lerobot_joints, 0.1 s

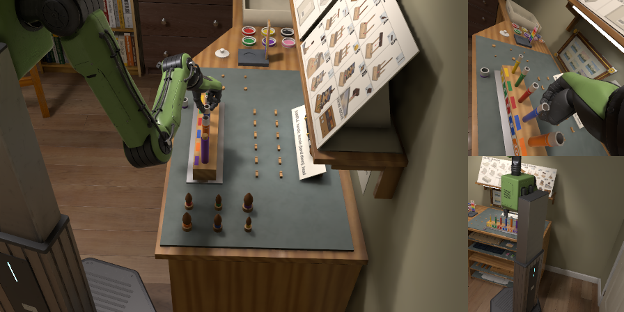R joints -11 26 113 -72 41, 421 -330 997, -1 -4 -100, 87 -50 1, 12, tips 16 33 124, 23 61 125, 6 59 125, -10 43 56. Torso joints 931. Base. Camera -717 -719 1972, 69 18 -70, 29 -96 4
{"j1.pos": -10.5, "j2.pos": 25.9, "j3.pos": 112.7, "j4.pos": -72.4, "j5.pos": 40.7, "grip.pos": 12, "thumb_x.pos": 15.5, "thumb_y.pos": 33.3, "thumb_z.pos": 124.1, "index_x.pos": 23.4, "index_y.pos": 60.8, "index_z.pos": 125.3, "middle_x.pos": 6.4, "middle_y.pos": 59.2, "middle_z.pos": 125.0, "ring_x.pos": -10.3, "ring_y.pos": 43.2, "ring_z.pos": 55.9, "t1.pos": 931.1, "forward.pos": 0.0, "left.pos": 0.0, "turn_left.pos": 0.0}

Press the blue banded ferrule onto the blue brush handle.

{"j1.pos": -10.2, "j2.pos": 25.2, "j3.pos": 110.6, "j4.pos": -70.9, "j5.pos": 39.7, "grip.pos": 0, "thumb_x.pos": 17.4, "thumb_y.pos": 54.5, "thumb_z.pos": 116.2, "index_x.pos": 21.6, "index_y.pos": 50.7, "index_z.pos": 122.3, "middle_x.pos": 5.4, "middle_y.pos": 47.2, "middle_z.pos": 120.0, "ring_x.pos": -10.2, "ring_y.pos": 42.4, "ring_z.pos": 56.5, "t1.pos": 931.0, "forward.pos": -0.1, "left.pos": 0.0, "turn_left.pos": 0.0}
